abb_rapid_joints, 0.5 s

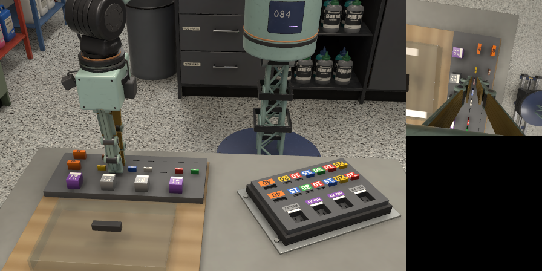R joints 27 69 64 0 48 -116, 922 -449 55, 0 0 -100, -100 0 0, 16. Torso joints 285. Base. Camera 1729 -198 659, -84 -5 -55, -6 100 0
MoveAbsJ [26.7,68.6,63.8,0.0,47.7,-116.5], vmax, fine, tool0;
g_MoveTo 16.0;
Set_torso [284.6];
Set_base [0.0,0.0,0.0];

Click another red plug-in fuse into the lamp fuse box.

MoveAbsJ [26.7,68.8,63.8,0.0,47.4,-116.0], vmax, fine, tool0;
g_MoveTo 0.0;
Set_base [0.0,0.1,0.0];
